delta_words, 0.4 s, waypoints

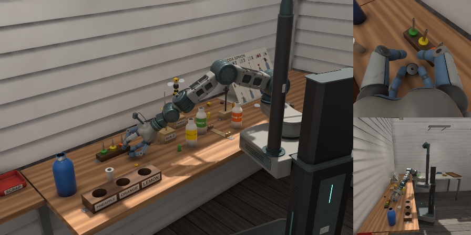R -242 807 1466, -77 64 -2, 43 54 72, 48, tips 0 -31 156, 29 0 155, 0 36 157, -34 0 157. Base. Camera 859, -1 41 91, 100 3 0

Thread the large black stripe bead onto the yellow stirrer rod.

R up 21 open 2t500497502i506500502m500499501r499500501 B500500500
